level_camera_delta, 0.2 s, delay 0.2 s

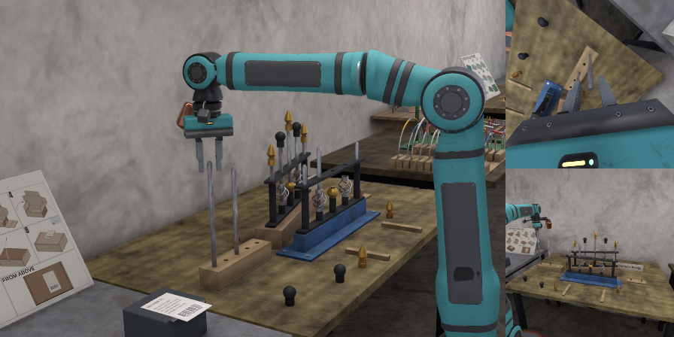R -112 347 1489, 0 100 0, -98 0 -20, 30. Base. Camera 1410, -1 23 97, 100 3 0

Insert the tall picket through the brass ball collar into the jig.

R500527500500500500500 B500500500
